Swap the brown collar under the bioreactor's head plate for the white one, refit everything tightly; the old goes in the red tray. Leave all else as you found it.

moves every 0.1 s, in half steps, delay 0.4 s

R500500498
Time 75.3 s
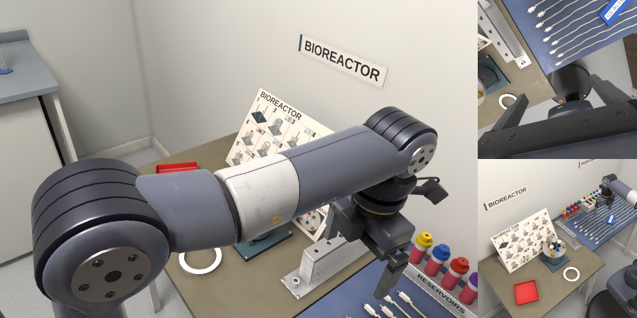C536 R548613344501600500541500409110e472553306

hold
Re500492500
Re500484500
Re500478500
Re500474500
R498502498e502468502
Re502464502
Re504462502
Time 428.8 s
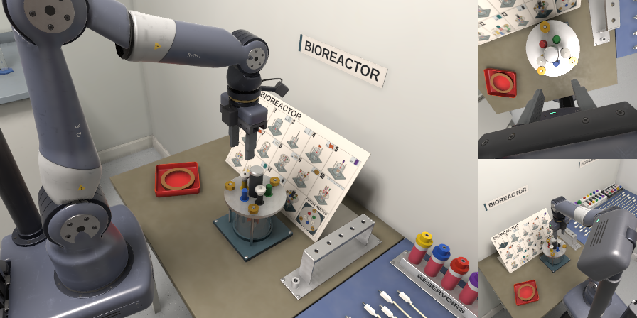C536 R505615422500600500556500417050e436527383

hold
hold
hold
hold
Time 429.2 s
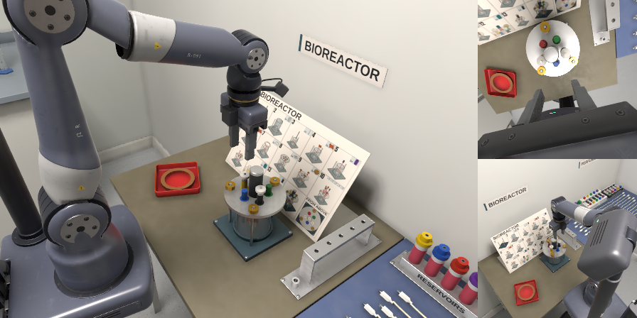C536 R505615422500600500556500417050e436527383

done
